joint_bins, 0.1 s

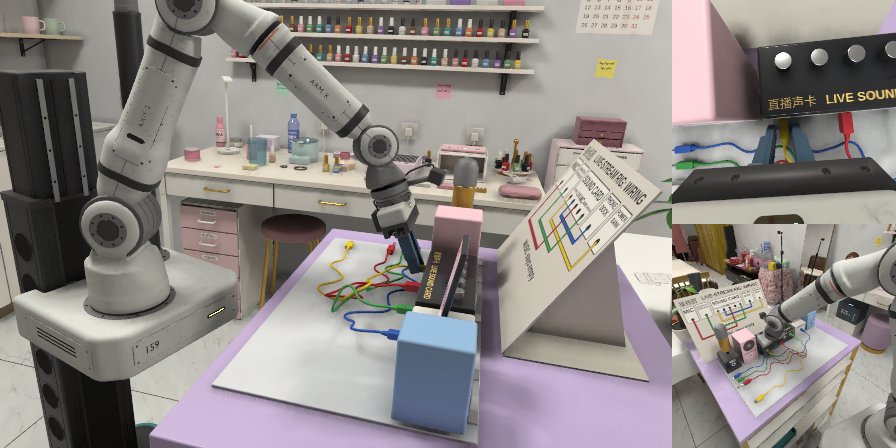R joints -31 17 115 -13 27 25, 533 259 54, 37 11 -92, 28 -96 0, 21. Torso joints 396. Camera 857 -530 412, -50 80 -32, 84 54 3

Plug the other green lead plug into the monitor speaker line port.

127 124 130 128 129 128 48 128
